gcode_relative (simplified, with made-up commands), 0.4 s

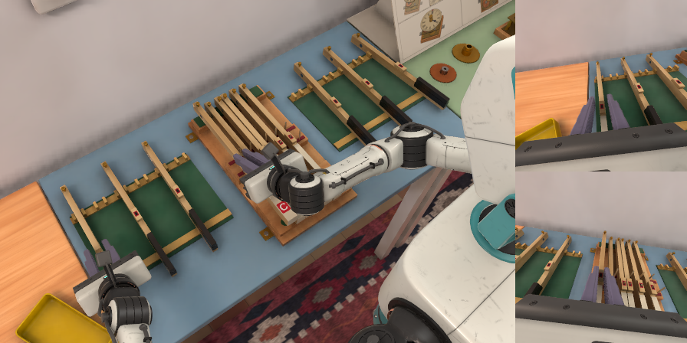R 556 95 964, 83 -7 -56, -7 -100 1, 13. L 581 463 927, 82 -6 -57, -7 -100 0, 30. Base. Camera 72 448 1870, 41 -33 -85, -63 -78 0

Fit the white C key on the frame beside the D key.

T1 G91 G1 X0.2 Y-0.1 Z-10.2 A0.0 B0.0 C0.0 S0.2
T2 G91 G1 X1.4 Y-0.2 Z-8.1 A0.3 B0.4 C0.0 S29.7
